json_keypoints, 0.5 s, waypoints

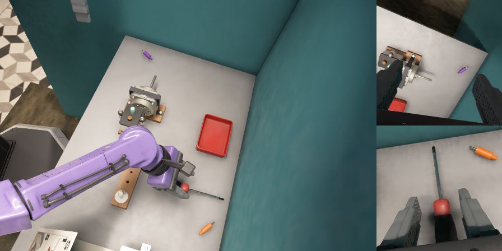R 716 -191 55, 59 -10 -80, -16 -99 0, 52. L 442 133 306, 0 0 -100, 0 100 0, 94. Camera 640 -404 788, 9 46 -88, 99 6 13
{"right": {"points": [645.3, -179.3, 150.5, 722.2, -155.5, 54.5, 710.7, -226.6, 54.6]}, "left": {"points": [442.1, 133.5, 426.2, 442.2, 190.4, 306.2, 442.2, 76.4, 306.3]}}

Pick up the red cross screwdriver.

{"right": {"points": [644.5, -178.7, 119.1, 721.5, -154.9, 23.1, 709.9, -226.0, 23.2]}, "left": {"points": [441.9, 133.6, 426.2, 442.0, 190.5, 306.2, 442.0, 76.5, 306.3]}}
